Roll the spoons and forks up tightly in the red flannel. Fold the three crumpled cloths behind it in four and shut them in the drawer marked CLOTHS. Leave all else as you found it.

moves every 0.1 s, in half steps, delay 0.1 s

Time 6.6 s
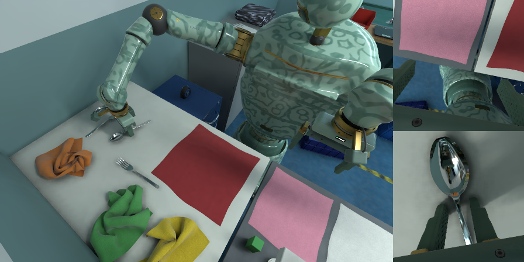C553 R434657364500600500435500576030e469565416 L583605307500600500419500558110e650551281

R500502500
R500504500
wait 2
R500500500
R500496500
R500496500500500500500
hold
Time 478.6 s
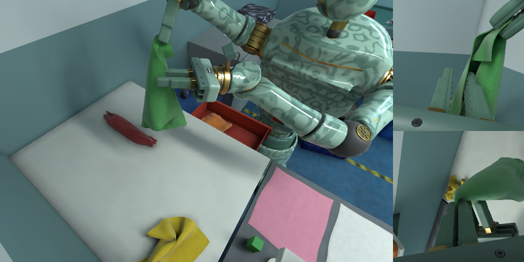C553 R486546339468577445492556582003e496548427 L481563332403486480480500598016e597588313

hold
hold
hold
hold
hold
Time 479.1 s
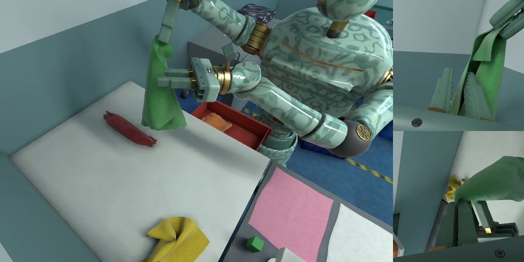C553 R486546339468577445492556582003e496548427 L481563332403486480480500598016e597588313

hold
hold
hold
hold
hold
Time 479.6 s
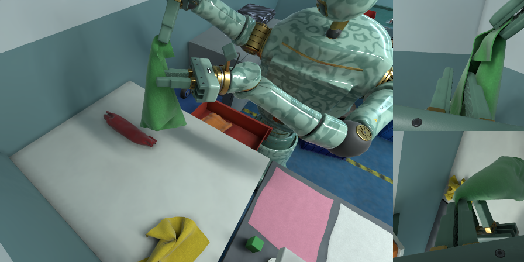C553 R486546339468577445492556582003e496548427 L481563332403486480480500598016e597588313

hold
hold
hold
hold
hold
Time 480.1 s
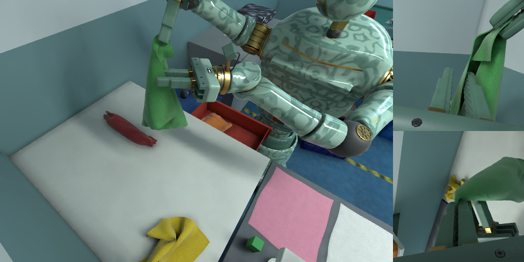C553 R486546339468577445492556582003e496548427 L481563332403486480480500598016e597588313

hold
hold
hold
hold
hold
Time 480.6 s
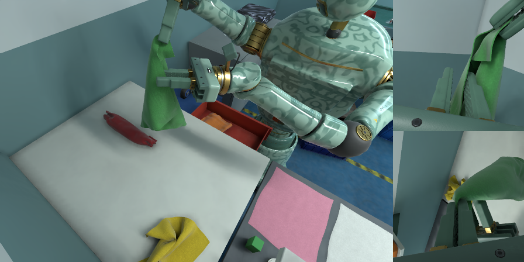C553 R486546339468577445492556582003e496548427 L481563332403486480480500598016e597588313

hold
hold
hold
hold
hold
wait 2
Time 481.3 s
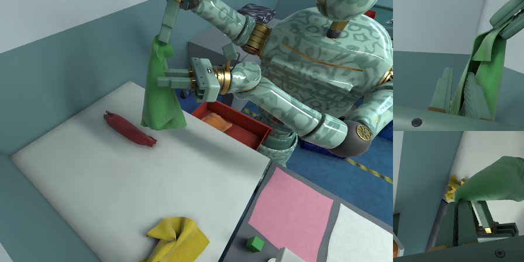C553 R486546339468577445492556582003e496548427 L481563332403486480480500598016e597588313

hold
hold
hold
L500508500500498503500
L500520500
L502532499500498503500
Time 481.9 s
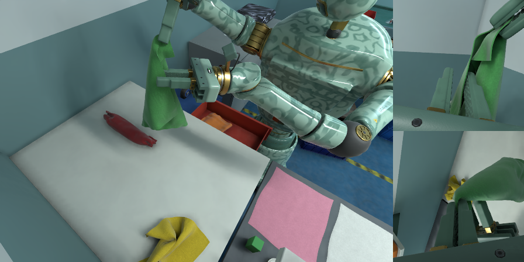C553 R486546339468577445492556582003e496548427 L481563331403485480480500598016e597589313

L502538499500498503500e501532502
L502542499499496506500e501534504
L500542500499496506500
L501542502499498506500
L502542499498498504500
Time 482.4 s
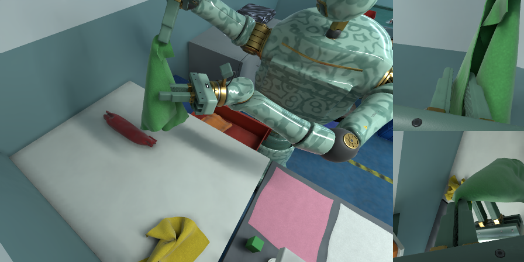C553 R486546339468577445492556582003e496548427 L481574331404482477477500597016e598598314

R503500500 L502542499498496504500
L502542499498496504500
L502542499501498504500
R501498502 L502542499501498504500e505526509
L500538500498498504500e502522509
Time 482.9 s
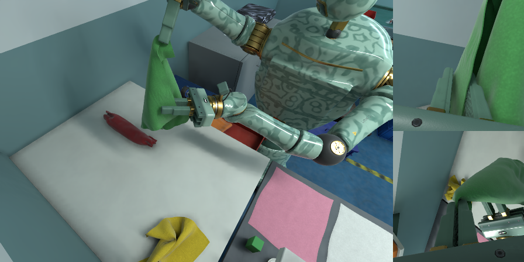C553 R486546339468577445492556582003e496548427 L481585331406478475475500597016e598608317

L500530500498498504500e502520509
L502524499
L503514500500498500500
L501508502500498500500
hold
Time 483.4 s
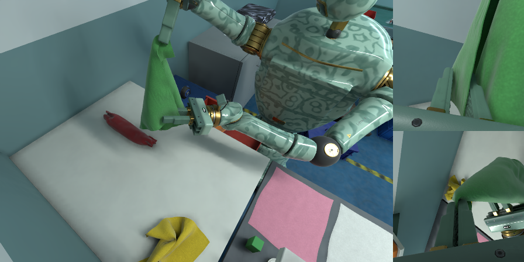C553 R486546339468577445492556582003e496548427 L481593330407476474473500596016e599613319

hold
hold
hold
hold
hold
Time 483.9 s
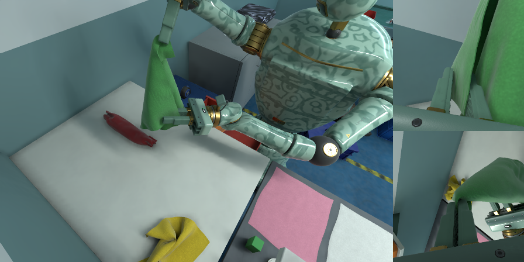C553 R486546339468577445492556582003e496548427 L481593331407476474473500596016e599613319

hold
hold
hold
hold
hold
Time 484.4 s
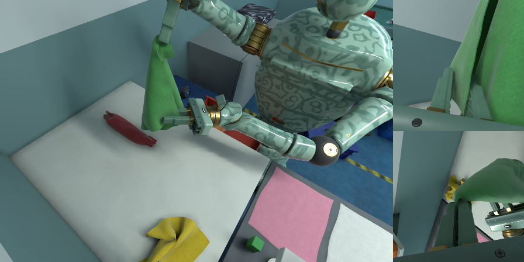C553 R486546339468577445492556582003e496548427 L481593331407476474473500596016e599613319

hold
hold
L511506501
L521512504498500501500
L525514506500500503500
L523514507
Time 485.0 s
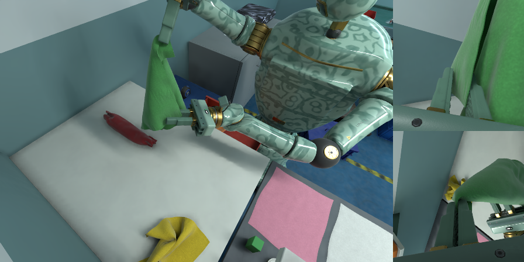C553 R486546339468577445492556582003e496548427 L483595331407475474473500596016e600615318

L522516508
L522514506498500501500
L515508503
hold
hold
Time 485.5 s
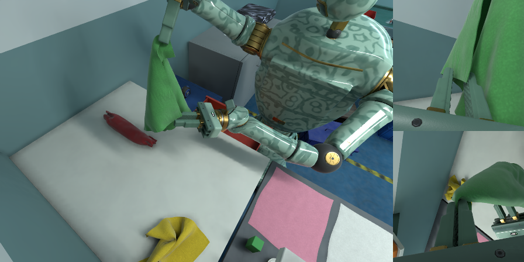C553 R486546339468577445492556582003e496548427 L488599333407474474473500596016e604620317

hold
hold
hold
hold
hold
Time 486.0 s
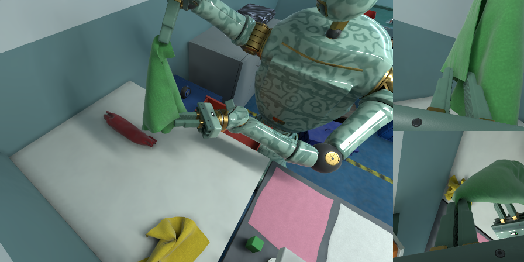C553 R486546339468577445492556582003e496548427 L488599332407474474473500596016e604620317

hold
hold
hold
hold
hold
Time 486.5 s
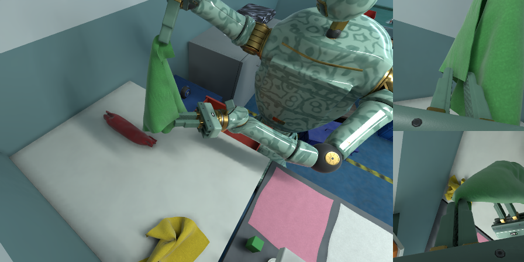C553 R486546339468577445492556582003e496548427 L488599332407474474473500596016e604620317

hold
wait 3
L500494503
L499492506
L499492506
hold
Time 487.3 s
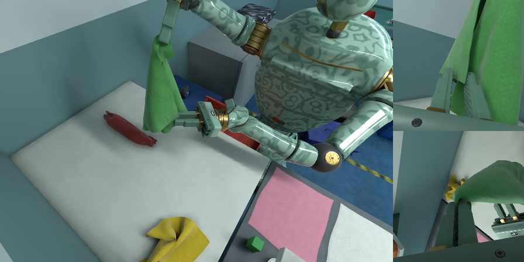C553 R486546339468577445492556582003e496548427 L488598333407474474473500596016e604620317

L501498502
hold
hold
L501498502500500500494
hold
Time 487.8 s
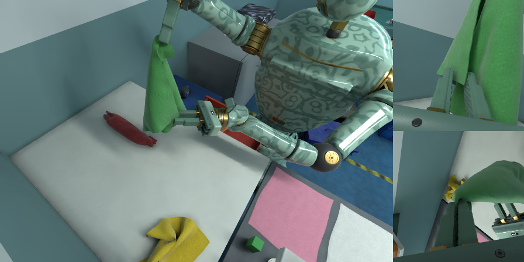C553 R486546339468577445492556582003e496548427 L488598333407474474473500596016e604620318

L501498502500500500497
hold
L502500499500500500497
hold
hold
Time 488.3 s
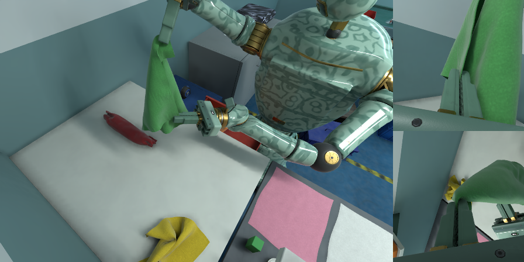C553 R486546339468577445492556582003e496548427 L488598333407474474473500596002e604620317

L501498502
hold
L501498502500500500504
hold
hold
